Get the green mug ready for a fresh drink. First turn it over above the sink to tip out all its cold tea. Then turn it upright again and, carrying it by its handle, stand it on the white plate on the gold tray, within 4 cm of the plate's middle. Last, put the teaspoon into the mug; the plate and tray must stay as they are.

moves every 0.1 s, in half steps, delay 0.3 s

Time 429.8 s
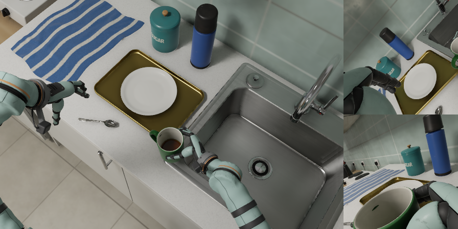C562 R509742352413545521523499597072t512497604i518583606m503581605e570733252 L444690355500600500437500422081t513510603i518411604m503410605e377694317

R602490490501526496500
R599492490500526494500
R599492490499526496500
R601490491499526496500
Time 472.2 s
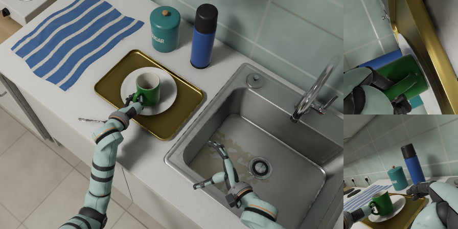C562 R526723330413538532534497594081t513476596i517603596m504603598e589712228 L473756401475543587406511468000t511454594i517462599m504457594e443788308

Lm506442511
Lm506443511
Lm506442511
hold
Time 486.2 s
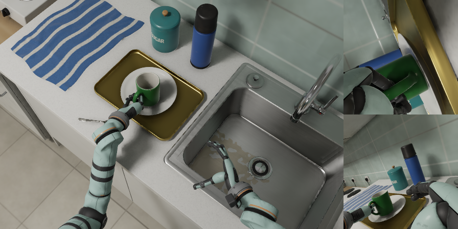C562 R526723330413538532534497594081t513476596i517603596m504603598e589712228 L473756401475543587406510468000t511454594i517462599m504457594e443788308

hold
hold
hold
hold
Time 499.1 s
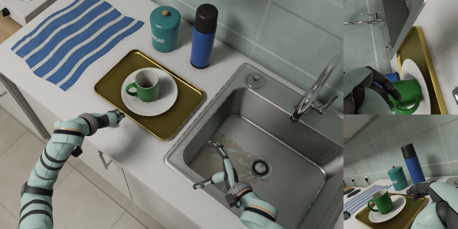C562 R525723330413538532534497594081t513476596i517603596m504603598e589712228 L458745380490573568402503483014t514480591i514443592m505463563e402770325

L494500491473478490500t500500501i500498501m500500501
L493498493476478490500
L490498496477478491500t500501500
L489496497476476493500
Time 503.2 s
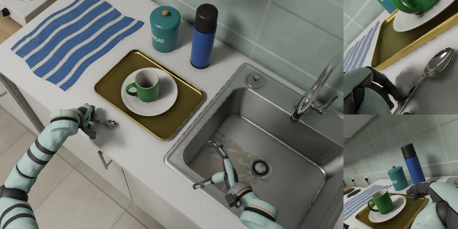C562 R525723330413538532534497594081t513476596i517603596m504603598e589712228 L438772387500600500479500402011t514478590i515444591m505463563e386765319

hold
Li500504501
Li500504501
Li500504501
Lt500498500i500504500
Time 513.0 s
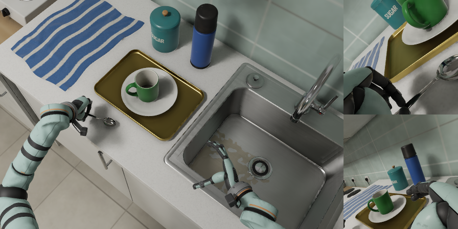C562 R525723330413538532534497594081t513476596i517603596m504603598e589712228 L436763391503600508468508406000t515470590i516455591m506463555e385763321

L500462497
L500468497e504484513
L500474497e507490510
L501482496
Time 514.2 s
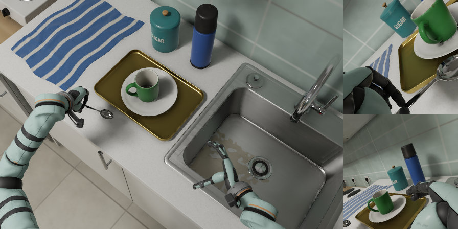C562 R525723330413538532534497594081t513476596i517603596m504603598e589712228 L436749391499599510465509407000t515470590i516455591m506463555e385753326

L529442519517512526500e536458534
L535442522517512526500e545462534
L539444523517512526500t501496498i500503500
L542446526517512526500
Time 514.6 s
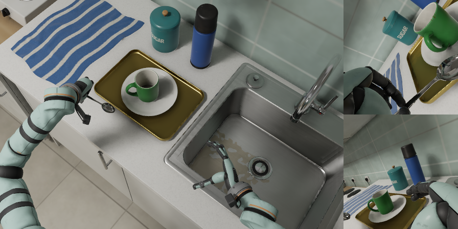C562 R525723330413538533534497594081t513476596i517603596m504603598e589712228 L440738395481596522456512411000t515470590i516455591m506463555e388743332

L546450527517512526500
L549460527517512526500t501495497
L551470526517512526500t501494497i501504497m500499500
L553474526518512524500t501494497i501506496m500499499
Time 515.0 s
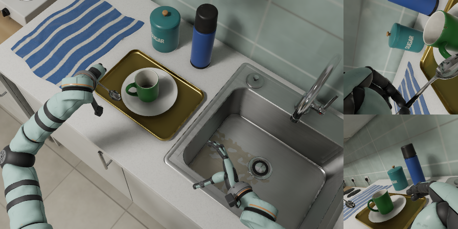C562 R525723330413538533534497594081t513476596i517603596m504603598e589712228 L450725403463585537445511417000t515470590i516455592m506464555e401733340

L556478526518512524500
L558482527517512526500
L558482527517512526500m500500498
L555484525515512524500
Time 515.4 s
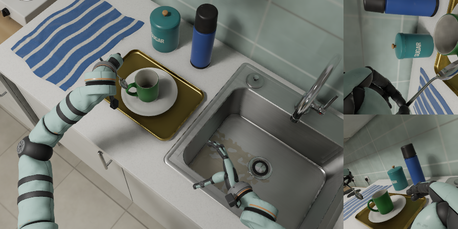C562 R525723330413538532534497594081t513476596i517603596m504603598e589712228 L459719409452573548437509423000t515469590i516455593m506463555e411730343

L552488522515512521500
L545490517514510517500
L535492513510508513500
L527494510508506511500
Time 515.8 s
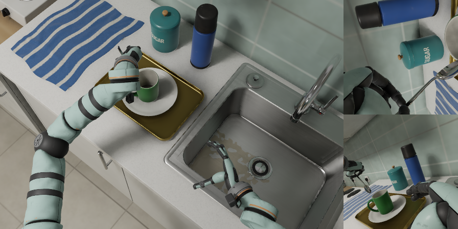C562 R526723330413538532534497594081t513476596i517603596m504603598e589712228 L471716416443557559430504429000t516469589i516455593m506463553e422728346

L524494507507506510500
L514494503t500496499
L504496499501502501500
L499498496
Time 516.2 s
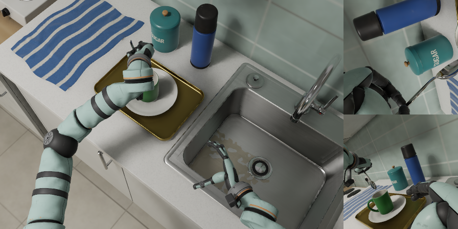C562 R525723330413538532534497594081t513476596i517603596m504603598e589712227 L479714421441546567426501433000t516469589i516455593m506463553e430725346

hold
L499498496499500499500t500497499i501505496m500500501
L500504497490502496500
L501514496483504491500m500500502
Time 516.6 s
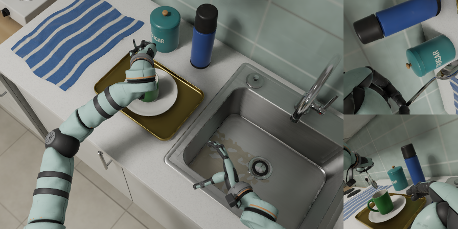C562 R525723330413538532534497594081t513476596i517603596m504603598e589712227 L480714421441545567425501434000t516469590i516455593m506463553e430725346

L503526494483502491500
L501534493485502493500
L501544493490502496500
L503554492
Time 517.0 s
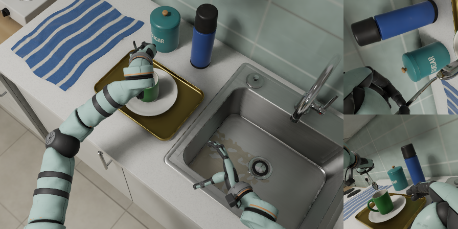C562 R526723330413538532534497594081t513476596i517603596m504603598e589712227 L480717421444553564424499435000t515469590i516455592m506463554e431726346

L503556492
L503554494
L503548494
L501538493
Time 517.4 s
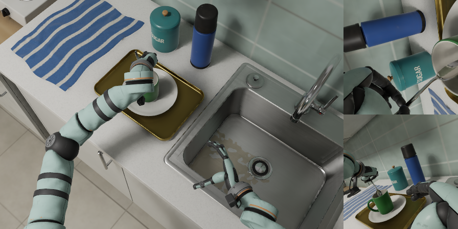C562 R525723330413538532534497594081t513476596i517603596m504603598e589712228 L481730419446558561423497436000t515469590i516455592m506463555e428732345

L501528493
L500520494
L501514496
L501508496t500498500i501504498m500500501
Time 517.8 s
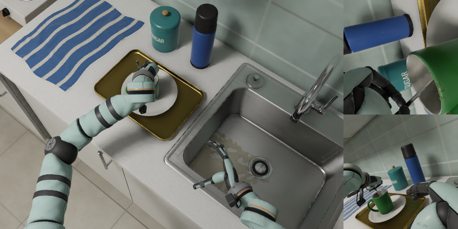C562 R525723330413538532534497594081t513476596i517603596m504603598e589712227 L482739419446558561423497436000t515469590i516455592m506463555e427736345

L500502497t500499500i500501499
L500498497t500501500i500499500m500500499
Li500498500m500500499
Lt500503500i500497500
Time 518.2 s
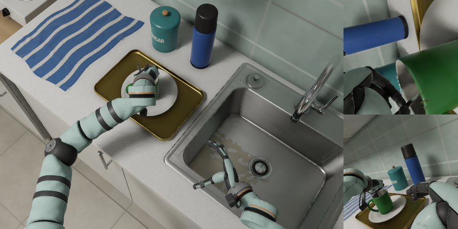C562 R525723330413538532534497594081t513476596i517603596m504603598e589712227 L482743419446558561423497436000t515469590i516455592m506463555e426738344

Lt500503500
Lt500506501i499492500m500500502
Lt499508501i498489499m500501504
Lt499506501i498491500m500500505
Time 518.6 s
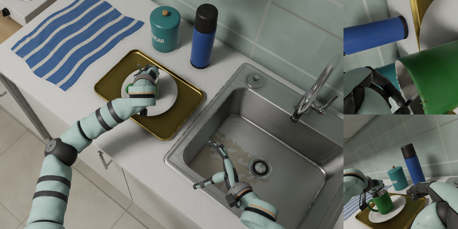C562 R525723330413538532534497594081t513476596i517603596m504603598e589712227 L482743419446558561423497436000t515471590i516453592m506463554e426739344

Lt499503500i499496500m499500505
Lm499500504
hold
Lm500500502
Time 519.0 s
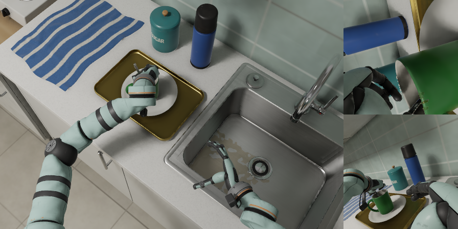C562 R525723330413538532534497594081t513476596i517603596m504603598e589712228 L482743419446558561423497436012t515478591i514443592m506463559e426739344

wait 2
L507486487t499505500i499495500
L516472476t500503500i500498500
L520460466t499508500i499493499e520486503
L520452461t499510500i499490500
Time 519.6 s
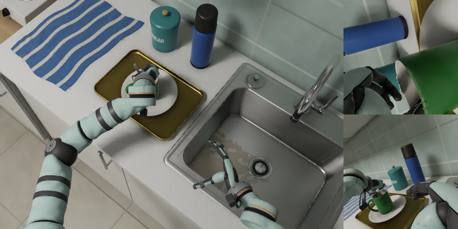C562 R525723330413538532534497594081t513476596i517603596m504603598e589712228 L482743418446558561423497436012t514478591i514443592m505463562e426739344

L516444459t499511502i499488502
L510438459t499508502
L507442462t500505502i500496502
L506450466t500502501
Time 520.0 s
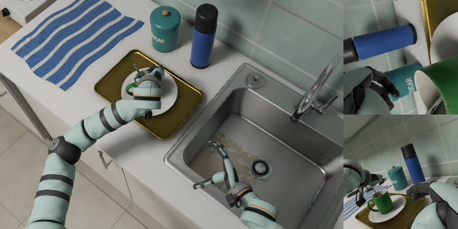C562 R526723330413538532534497594081t513476596i517603596m504603598e589712228 L487734411446558561423497436026t513487591i513434592m505463562e429736345

L505456470
L503460475
L500476483
L499490493
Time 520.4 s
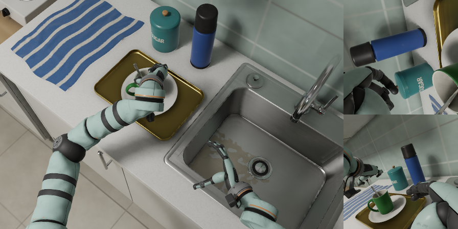C562 R525723330413538532534497594081t513476596i517603596m504603598e589712228 L488723404447558561423497436035t513493593i513428594m505463562e434733345

hold
hold
hold
hold
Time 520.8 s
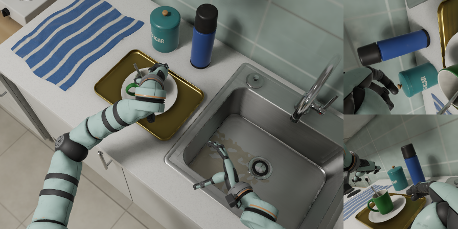C562 R526723330413538532534497594081t513476596i517603596m504603598e589712228 L489719402446558561423497436035t513493593i513428594m505463562e436731345

hold
hold
hold
hold
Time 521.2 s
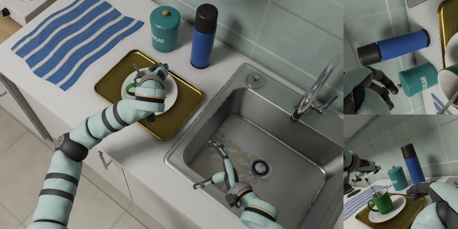C562 R526723330413538532534497594081t513476596i517603596m504603598e589712228 L489719402446558561423497436035t513493593i513428594m505463562e436731345

hold
hold
hold
hold
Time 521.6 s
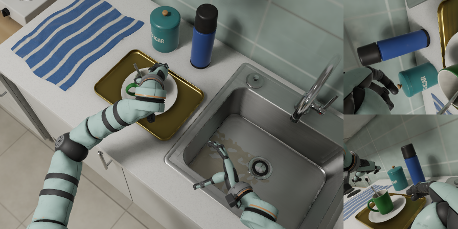C562 R526723330413538532534497594081t513476596i517603596m504603598e589712227 L489719402446558561423497436035t513493593i513428594m505463562e436731345

done
